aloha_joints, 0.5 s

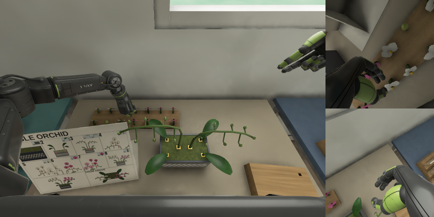R joints 120 75 -95 103 -84 99 -84, 431 -366 435, -2 55 -83, 44 -74 -50, 25, tips 15 27 124, 23 67 125, 6 67 125, -10 40 66, -21 39 60. L joints 80 36 -107 79 -81 62 31, 524 175 92, 52 -26 -81, 84 -1 54, 16, tips 15 -31 124, 24 -62 125, 6 -62 125, -10 -40 66, -21 -39 60. Torso joints 444. Base. Head 0 54. Camera 96 -1 683, 58 0 -81, 0 -100 0
[1.398, 0.624, -1.865, 1.385, -1.410, 1.079, 0.537, 0.16, 0.015, -0.031, 0.124, 0.024, -0.062, 0.125, 0.006, -0.062, 0.125, -0.010, -0.040, 0.066, -0.021, -0.039, 0.060, 2.101, 1.306, -1.651, 1.794, -1.467, 1.735, -1.464, 0.26, 0.015, 0.027, 0.124, 0.023, 0.067, 0.125, 0.006, 0.067, 0.125, -0.010, 0.040, 0.066, -0.021, 0.039, 0.060, 0.444, 0.000, 0.000, 0.000, 0.002, 0.948]

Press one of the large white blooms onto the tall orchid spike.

[1.351, 0.551, -1.859, 1.274, -1.395, 1.071, 0.512, 0.16, 0.015, -0.031, 0.124, 0.024, -0.062, 0.125, 0.006, -0.062, 0.125, -0.010, -0.040, 0.066, -0.021, -0.039, 0.059, 2.101, 1.305, -1.652, 1.793, -1.467, 1.735, -1.465, 0.26, 0.015, 0.027, 0.124, 0.023, 0.067, 0.125, 0.006, 0.066, 0.125, -0.010, 0.041, 0.066, -0.021, 0.039, 0.059, 0.444, 0.000, 0.000, 0.000, 0.002, 0.948]
